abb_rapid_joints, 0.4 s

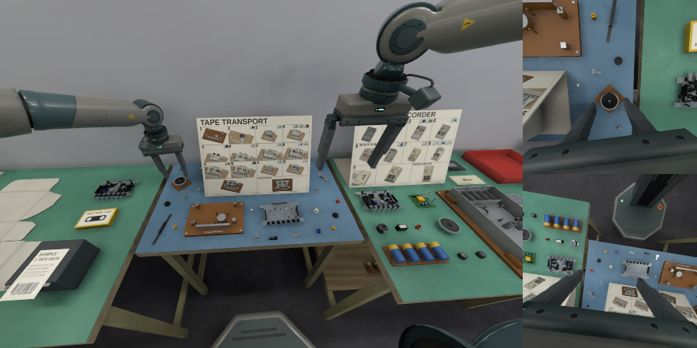R joints 146 44 -132 124 -56 73 -120, 459 -248 267, 0 0 -100, 0 100 0, 128. L joints 108 39 -125 88 -74 68 -132, 668 304 61, 0 0 -100, -12 99 0, 64. Torso joints 631. Base. Camera 137 -6 559, 71 -5 -70, -7 -100 0
T_ROB_R: MoveAbsJ [146.5,43.9,-131.8,123.9,-56.3,73.4,-119.8], vmax, fine, tool0;
T_ROB_R: g_MoveTo 128.0;
T_ROB_L: MoveAbsJ [108.5,39.3,-125.0,88.0,-73.6,68.1,-131.8], vmax, fine, tool0;
T_ROB_L: g_MoveTo 64.1;
Set_torso [630.5];
Set_base [0.0,0.0,0.0];

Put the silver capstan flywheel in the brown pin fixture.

T_ROB_R: MoveAbsJ [146.5,43.9,-131.8,123.9,-56.3,73.5,-119.8], vmax, fine, tool0;
T_ROB_L: MoveAbsJ [107.9,39.5,-124.2,88.2,-74.4,68.3,-131.3], vmax, fine, tool0;
